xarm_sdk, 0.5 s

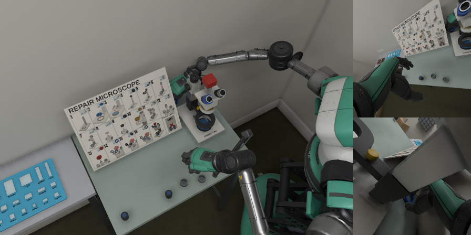R 708 -228 20, 24 5 -97, 56 81 18, 29, tips 14 21 124, 24 66 126, 6 65 124, -10 41 60, -21 40 54. L 501 181 268, 1 1 -100, -97 26 -1, 83, tips 15 2 124, 24 -95 125, 6 -96 125, -10 -40 66, -21 -40 59. Base. Camera 479 617 1229, 13 -52 -84, -96 -27 2
right.set_servo_cartesian([708.1, -228.2, 19.8, 169.4, 9.8, 143.3])
right.set_gripper_position(257)
right.move_thumb(14.0, 21.2, 124.1)
right.move_index(23.7, 65.7, 125.5)
right.move_middle(6.1, 64.7, 124.1)
right.move_ring(-9.6, 40.5, 59.8)
right.move_little(-21.1, 40.2, 54.1)
left.set_servo_cartesian([500.5, 180.6, 268.1, -179.6, 0.7, -105.0])
left.set_gripper_position(734)
left.move_thumb(15.4, 2.3, 124.0)
left.move_index(23.6, -95.4, 125.4)
left.move_middle(6.2, -95.8, 125.2)
left.move_ring(-9.9, -40.5, 66.3)
left.move_little(-21.0, -39.5, 59.3)
base.move(0.0, 0.0, 0.0)

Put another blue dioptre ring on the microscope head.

right.set_servo_cartesian([704.5, -233.3, 52.2, 169.6, 9.6, 143.4])
right.set_gripper_position(124)
right.move_thumb(16.0, 29.8, 123.1)
right.move_index(22.7, 60.2, 124.6)
right.move_middle(6.1, 64.0, 124.7)
right.move_ring(-9.6, 41.5, 57.2)
right.move_little(-21.2, 41.1, 51.7)
left.set_servo_cartesian([501.3, 180.4, 267.8, -179.7, 0.7, -105.0])
left.set_gripper_position(739)
left.move_thumb(15.5, 3.0, 124.4)
left.move_index(23.6, -96.2, 125.3)
left.move_middle(6.4, -96.0, 125.2)
left.move_ring(-10.0, -40.3, 65.8)
left.move_little(-21.6, -39.6, 58.9)
base.move(0.0, 0.1, 0.0)
